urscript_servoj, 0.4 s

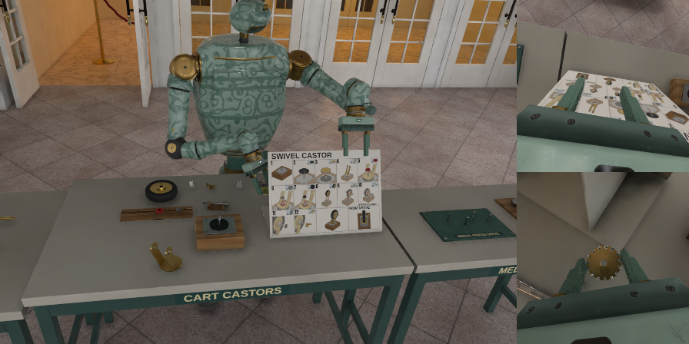R joints 24 15 -59 114 42 -102 -120, 376 14 67, 42 28 -86, 59 -81 3, 58. L joints 61 40 -37 101 93 -118 -113, 569 261 300, 49 -10 -87, -19 -98 0, 60. Torso joints 421. Base. Camera 1600 -437 902, -82 28 -50, 29 95 6
servoj([0.4244, 0.2560, -1.0291, 1.9959, 0.7395, -1.7770, -2.1028]) # right
rq_move(120) # right
servoj([1.0623, 0.7019, -0.6424, 1.7669, 1.6150, -2.0602, -1.9790]) # left
rq_move(115) # left
set_torso([0.421])
set_base([0.000, 0.000, 0.0000])

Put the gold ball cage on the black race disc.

servoj([0.4094, 0.4474, -0.8161, 2.0824, 0.7747, -1.7468, -2.0292]) # right
rq_move(143) # right
servoj([1.0634, 0.7014, -0.6429, 1.7661, 1.6154, -2.0610, -1.9784]) # left
